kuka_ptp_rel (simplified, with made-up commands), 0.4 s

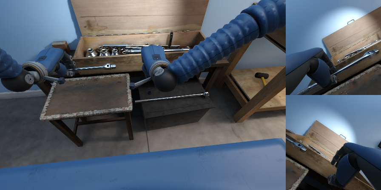R joints 104 26 50 126 11 86 -55, 687 -92 750, 54 0 -84, 84 1 54, 50, tips 26 37 198, 37 112 200, 7 113 200, -22 114 193. L joints 129 13 -5 123 -16 59 2, 721 332 738, 47 -9 -88, -88 -1 -47, 10, tips 27 -55 198, 37 -91 200, 7 -91 199, -22 -91 193. Torso joints 80. Camera 96 -6 1238, 62 -7 -78, -10 -99 0

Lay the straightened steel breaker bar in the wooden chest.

R: GRIP(50.2)
L: PTP_REL {A1 2.61, A2 -4.73, A3 3.88, A4 -6.31, A5 4.69, A6 -9.87, A7 1.06}
L: GRIP(0.0)
